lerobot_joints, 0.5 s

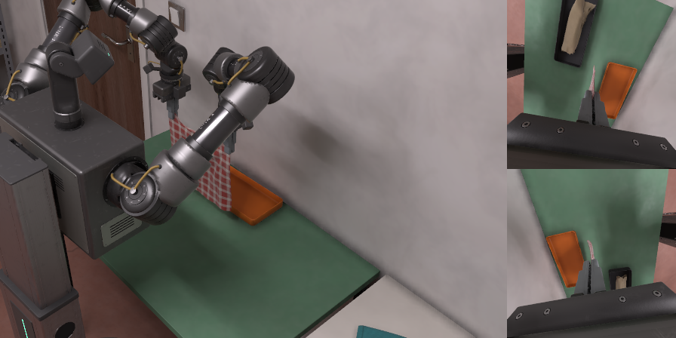R joints 131 15 -120 113 -58 30 95, 466 -123 1109, 0 0 -100, -100 0 0, 2. L joints 130 15 -118 112 -61 30 95, 467 121 1109, 0 0 -100, 100 0 0, 2. Torso joints 756. Base. Camera -597 -1141 2182, 60 52 -61, 68 -73 5
{"right_j1.pos": 131.1, "right_j2.pos": 15.0, "right_j3.pos": -120.2, "right_j4.pos": 112.7, "right_j5.pos": -57.9, "right_j6.pos": 29.9, "right_j7.pos": 95.5, "right_grip.pos": 2, "left_j1.pos": 129.6, "left_j2.pos": 15.1, "left_j3.pos": -117.6, "left_j4.pos": 112.0, "left_j5.pos": -60.9, "left_j6.pos": 29.6, "left_j7.pos": 95.0, "left_grip.pos": 2, "t1.pos": 755.8, "forward.pos": 0.0, "left.pos": 0.0, "turn_left.pos": 0.0}

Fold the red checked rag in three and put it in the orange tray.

{"right_j1.pos": 131.2, "right_j2.pos": 14.9, "right_j3.pos": -120.0, "right_j4.pos": 112.8, "right_j5.pos": -58.0, "right_j6.pos": 29.9, "right_j7.pos": 95.8, "right_grip.pos": 0, "left_j1.pos": 129.7, "left_j2.pos": 15.2, "left_j3.pos": -117.6, "left_j4.pos": 112.3, "left_j5.pos": -60.9, "left_j6.pos": 29.5, "left_j7.pos": 95.0, "left_grip.pos": 0, "t1.pos": 755.8, "forward.pos": -0.3, "left.pos": 0.0, "turn_left.pos": 0.0}
